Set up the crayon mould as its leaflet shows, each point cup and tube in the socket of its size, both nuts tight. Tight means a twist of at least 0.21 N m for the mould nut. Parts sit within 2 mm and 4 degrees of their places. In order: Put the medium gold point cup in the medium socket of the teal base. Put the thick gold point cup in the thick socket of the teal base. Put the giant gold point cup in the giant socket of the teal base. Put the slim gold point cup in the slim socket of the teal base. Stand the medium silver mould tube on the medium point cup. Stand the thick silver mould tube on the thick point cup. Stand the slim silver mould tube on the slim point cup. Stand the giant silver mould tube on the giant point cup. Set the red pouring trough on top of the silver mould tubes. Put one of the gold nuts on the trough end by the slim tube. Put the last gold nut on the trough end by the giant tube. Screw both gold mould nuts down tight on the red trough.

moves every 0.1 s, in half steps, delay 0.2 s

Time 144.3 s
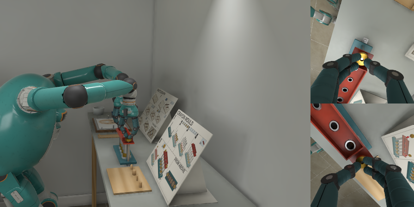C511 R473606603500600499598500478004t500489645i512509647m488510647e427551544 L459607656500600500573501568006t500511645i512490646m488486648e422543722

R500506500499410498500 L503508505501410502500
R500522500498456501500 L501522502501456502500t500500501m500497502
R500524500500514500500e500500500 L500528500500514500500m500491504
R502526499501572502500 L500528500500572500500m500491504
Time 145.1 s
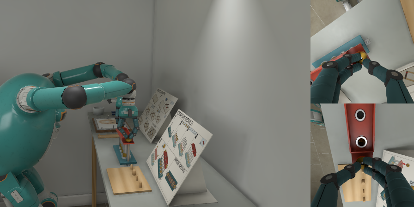C511 R473607603501600500598499518003t500489644i512509646m488510646e427552544 L459607657501600500541500591001t500509644i512490646m488492646e421542721

R502526499501616502500 L499528503503616501500t500504503i500500502
R503526498501616502500i500501501 L498528505501616502500
R503526498499618503500t500498502 L502528508501618502500t500504503m500497501e504520507
R503526498499618503500 L503530510503618501500t500504502
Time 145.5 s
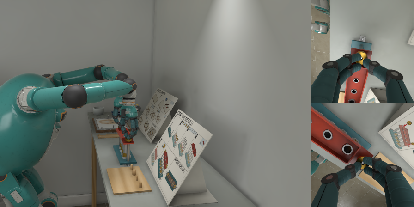C511 R473607603501600500578500437003t500490645i512510646m488510646e427551544 L459607656501600499596499528001t500510645i512490646m488491646e422546721

R503526498499618503500 L503530510503616501500t500505502m500498501
R503526498499618503500t500497502i500502501 L506530510504616503500
R503526498499616503500e500498500 L505530509504618503500i500497502
R503526496500616504500e500496500 L504530507503618501500
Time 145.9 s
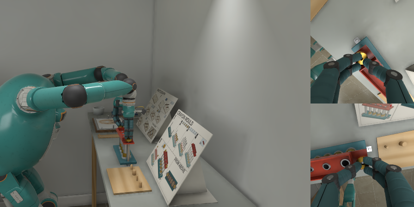C511 R473607604501600501502501400002t500490645i512510646m488510646e427551544 L459607656501600499584498445001t500510645i512492646m488490646e423548722

R503526496500618504500t500496502 L503530505503616501500t500505503i500496502
R503526496499618503500m500501501 L504530507504616503500i500495502
R503526496499618503500t500496502 L504530507504618503500t500505503m500496502
R503526496500616504500 L504530507504616500500t500505502i500494502
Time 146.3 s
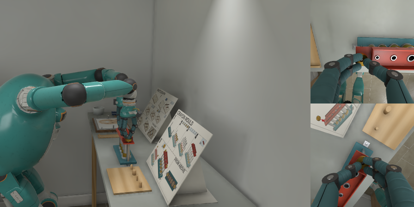C511 R473607603501600501426501433002t500490645i512510646m488510646e427550544 L459607656502600499513498401001t500510645i512493646m488491646e423550723

R503526496500616504500e501500502 L504530507504616500500t500505502m500496502
R501526497500618504500t500495502e501496502 L504530507504618500500
R501526497500618504500m500501501e501498502 L504530507504618500500m500495502
R501526497500616504500e500500500 L504530507504616500500i500494502
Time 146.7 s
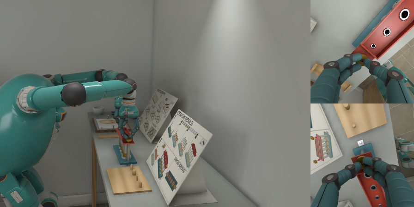C511 R473607603502600501401501513002t500490645i512509646m488510646e426549544 L458607656501600498433499426003t500511645i512491647m488491646e424553723

R501526497500616504500e500500500 L506530506503616501500
R501526497502618503500t500495502i500503502 L507530508503616501500t500505503m500495502
R501526497502618503500m500502501 L507532508502616499500
R501526497503618505500 L507532508502616499500
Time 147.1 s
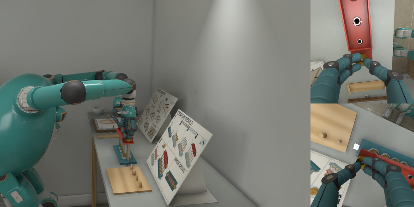C511 R473607603502600500445501583003t500490645i512509646m488509647e426548544 L458607656500600499400500502003t500511645i512491647m488491646e424554723

R502518499500592504500i500504502 L508524507502592499500m500495502
R502504499500546504500t500494503 L508510507503546501500m500495502
R502498499m500503501 L507504505
Rm500501500 L505504504
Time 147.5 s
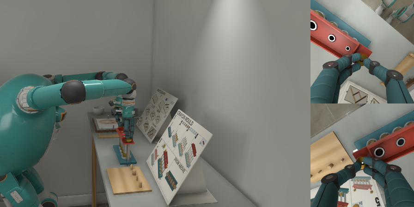C511 R473607603502600500521500598003t500490645i512509646m488509647e426547544 L458607656500600499431501573004t500511645i512490647m488490647e424555723

Rt500501500i500501500m500499500 Lt500499499
Rt500504498i500498499m500499499 L501504502t500496498i500498500m500498501
R500502500 Lt500496498i500499500m500503499
R500502500500474500500 L502504499500476500500i500500499e498492501
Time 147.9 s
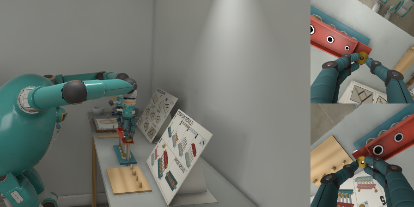C511 R473606603500600500526500596010t500485648i512513648m488511647e426547544 L459607657500600500435500576011t500515648i512487648m488486648e424555723

R500502500500428500500 L500504500500430500500i500501499m500504498
R502502499500398500500e501500502 L499504498500398500500i500501500m500502499
R502504499499388498500 L499504498500386500500i500502500
R500504500499386498500 L501502497500386500500i500502500
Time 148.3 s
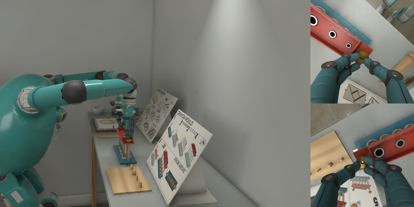C511 R473606603500600501502499600005t500488646i512511647m488510646e426548544 L459607657500600500419500559006t500512646i512487647m488489647e424554723

R500504500498386501500 L502502499500386500500
R501502502498386501500 L500502500500386500500
R501502502500386500500e499500503 L500502500498386501500i500501500
R500502500500386500500 L500502500498386501500
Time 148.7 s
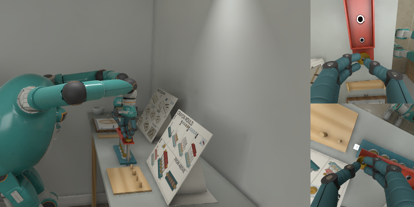C511 R473606603500600501426500567005t500488646i512511647m488510646e426548544 L459607657501600500403501477004t500511646i512489647m488490647e424552723

R500500500499386498500 L500502500501386502500
R500504500499386498500 L502502499501386502500
R501502502500386500500 L501502497500386500500
R498502501498386501500 L500502500500386500500
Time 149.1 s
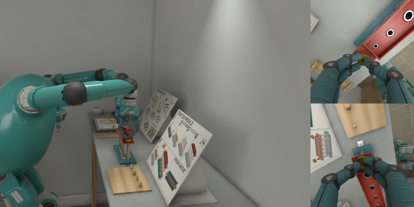C511 R473606603500600500401500488005t500488646i512511647m488510646e426549544 L459607657500600500454500411004t500511646i512490647m488490647e423551723

R498502501500386500500e503502501 L500502500500386500500
R500502500500386500500 L502502499500386500500
R500500500499386498500 L502502499501386502500
R500502500499386498500e502500499 L500502500499386503500
